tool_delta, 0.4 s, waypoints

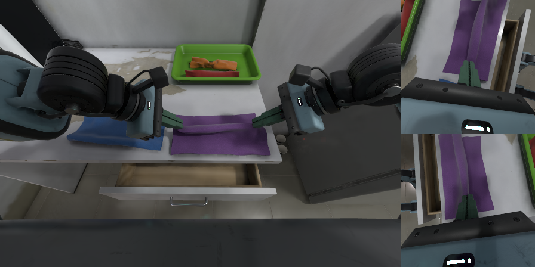R 151 299 226, -58 79 18, -6 -26 96, 2. L -59 298 221, 55 79 25, 5 27 -96, 2. Base. Head 0 57. Camera 497, 0 84 54, 100 0 0

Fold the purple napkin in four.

R486514519493500496502 L487487520506501504502 B500500500 E499499
